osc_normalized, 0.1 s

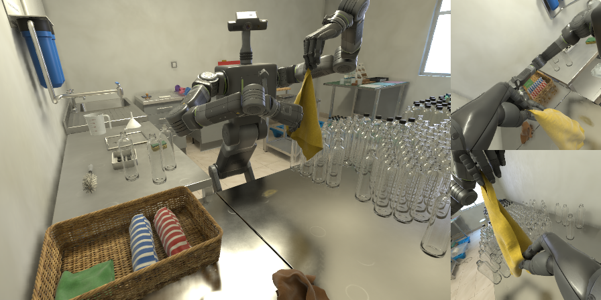R 445 -75 367, -59 54 -60, 66 75 2, 0, tips 16 41 126, 22 50 126, 8 50 127, -12 47 122, -28 49 110. L 447 -6 548, 1 -17 -98, 18 97 -17, 0, tips 14 -46 123, 21 -52 126, 3 -50 126, -12 -47 122, -28 -49 109. Base. Camera 1111 -641 604, -84 38 -38, 43 90 -4

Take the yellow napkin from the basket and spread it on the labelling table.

[0.018, -0.021, 0.001, -0.016, 0.003, -0.041, 1.00, 0.000, 0.000, 0.000, 0.000, 0.000, 0.000, 0.000, 0.000, 0.000, 0.000, 0.000, 0.000, 0.000, 0.000, 0.000, 0.022, 0.003, -0.018, 0.010, 0.008, 0.095, 1.00, 0.000, 0.000, 0.000, 0.000, 0.000, 0.000, 0.000, 0.000, 0.000, 0.000, 0.000, 0.000, 0.000, 0.000, 0.000, 0.000, 0.000, 0.000]
